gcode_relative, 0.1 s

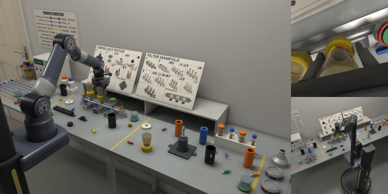R 588 47 117, 0 0 -100, -9 -100 0, 69. Base. Camera -588 -1071 853, 76 48 -43, 53 -85 -1

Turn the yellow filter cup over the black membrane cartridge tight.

G91 G1 X-0.3 Y-0.5 Z0.1 A0.1 B-0.1 C11.7 S68.7
